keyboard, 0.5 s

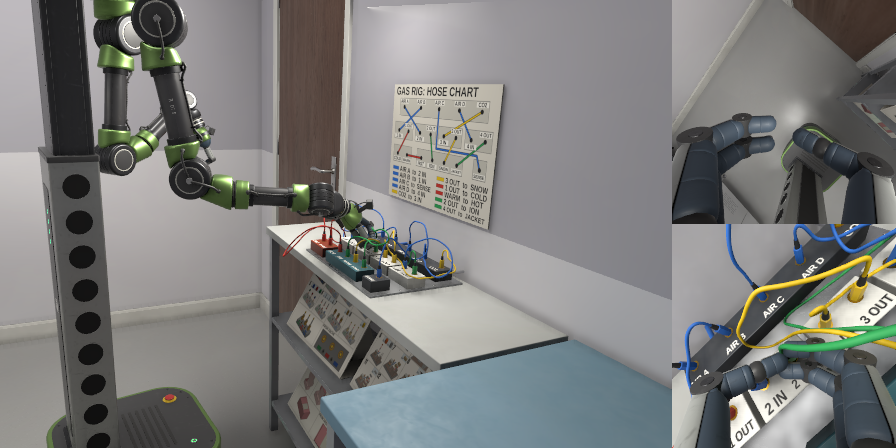R 133 425 1476, 68 73 7, -19 26 -95, 0, tips 0 -5 127, 12 7 130, -12 1 128. L -498 277 1942, -9 94 33, 87 24 -44, 16, tips 0 17 130, 12 -16 131, -12 -16 130. Base. Camera 1334, 1 24 97, 100 -3 0

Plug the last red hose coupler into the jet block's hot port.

R> a22 r15 s3 z17 thumb 0 -11 3 index 0 9 2 middle 0 9 2 L> s1
